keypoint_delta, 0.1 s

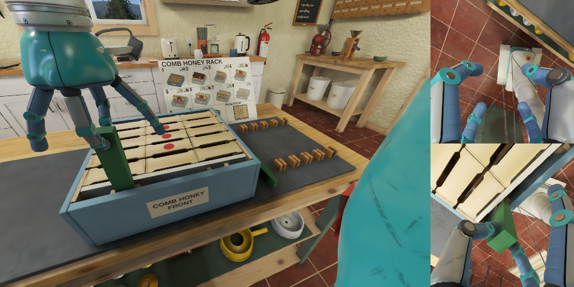R -160 124 199, -2 100 -1, 32 0 -95, 15, tips 0 -14 122, 76 0 122, 0 15 122, -76 0 121. L -355 146 -47, 1 100 0, -11 1 99, 68, tips 0 41 123, 41 0 123, 0 -41 123, -41 0 123. Base. Head -46 34. Camera 358, 0 56 83, 100 0 0

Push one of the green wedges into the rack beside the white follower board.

R496503498508501488498501515t500523485i500500500m500467475r500500500 L500500500500500505501500496t500500500i500500500m500500500r500500500
